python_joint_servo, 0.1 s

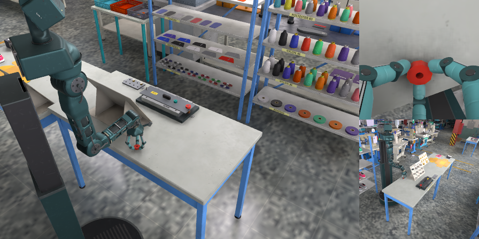R joints -19 -4 100 21 -70 139, 364 126 19, -7 -11 -99, -53 -84 13, 29, tips 0 -22 152, 20 11 152, -20 11 152. Torso joints 823. Base. Camera -95 -1069 1204, 42 66 -62, 84 -54 -1
arm.servo_j([-0.336, -0.063, 1.739, 0.362, -1.230, 2.431])
arm.gripper.move(0.029)
arm.move_thumb(0.000, -0.022, 0.152)
arm.move_index(0.020, 0.011, 0.152)
arm.move_middle(-0.020, 0.011, 0.152)
torso.move(0.823)
base.move(0.000, 0.000, 0.000)

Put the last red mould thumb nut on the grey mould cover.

arm.servo_j([-0.336, -0.063, 1.785, 0.357, -1.272, 2.448])
arm.gripper.move(0.014)
arm.move_thumb(0.000, -0.006, 0.144)
arm.move_index(-0.001, 0.000, 0.140)
arm.move_middle(0.000, 0.001, 0.141)
